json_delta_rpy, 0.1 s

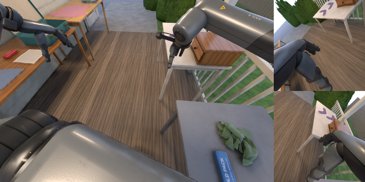R 604 40 1140, 0 0 -100, 100 0 0, 96, tips 17 -13 122, 29 106 123, 6 107 125, -18 107 121. L 343 500 1219, 0 0 -100, -100 0 0, 96, tips 17 13 122, 29 -106 123, 6 -107 125, -18 -107 121. Base. Head 24 54. Camera 116 30 1472, 54 24 -81, 40 -92 0

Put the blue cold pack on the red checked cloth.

{"left": {"position": {"x": 0.6, "y": -0.3, "z": -0.1}}, "base": {"forward": 0.0, "left": 0.0, "turn_left": -2.9}}
